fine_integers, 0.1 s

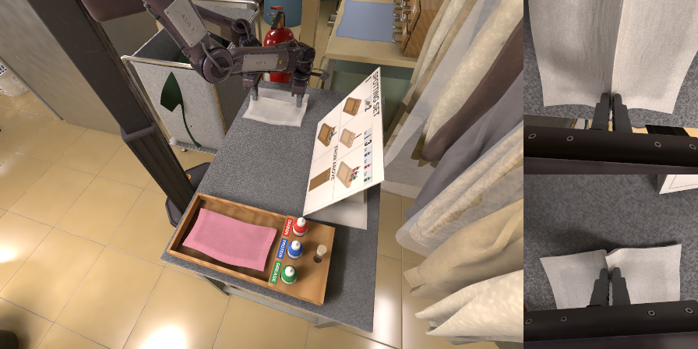R 511 -136 35, 1 1 -100, -69 -73 -1, 4. L 369 -4 36, 1 0 -100, -69 -73 -1, 4. Base. Camera 49 -808 701, 20 52 -83, 90 -44 -6
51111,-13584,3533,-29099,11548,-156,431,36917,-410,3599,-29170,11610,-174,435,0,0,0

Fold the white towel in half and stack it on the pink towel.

50883,-13604,7019,-28902,11467,-1006,0,36769,-373,6968,-28928,11511,-1014,0,2,0,1
